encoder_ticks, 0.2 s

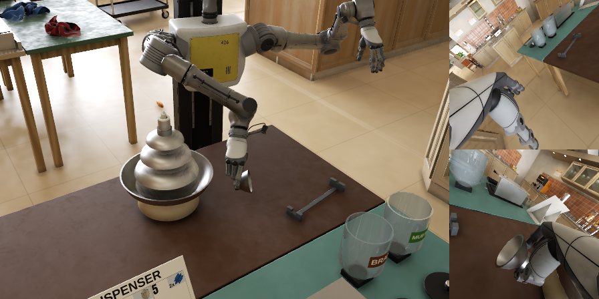R joints 103 38 -108 85 -120 71 -71, 729 -127 93, 17 -10 -98, 85 -48 20, 26, tips 14 20 134, 18 76 135, 7 49 67, -11 47 60. L joints -16 75 58 126 88 -98 21, 386 576 292, 0 0 -100, -100 0 0, 104, tips 9 10 133, 25 -112 135, 7 -113 135, -11 -113 131. Torso joints 582. Base. Camera 1855 -613 1022, -78 30 -55, 35 94 2
3219,2477,822,3016,686,2858,1245,26,14,20,134,18,76,135,7,49,67,-11,47,60,1866,2898,2708,3487,3053,933,2282,104,9,10,133,25,-112,135,7,-113,135,-11,-113,131,582,0,0,2048

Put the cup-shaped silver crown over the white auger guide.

3239,2515,830,3042,691,2855,1246,11,16,49,127,20,49,127,7,49,67,-11,47,60,1866,2897,2709,3487,3053,933,2282,104,9,10,133,25,-112,135,7,-113,135,-11,-113,131,582,0,0,2048
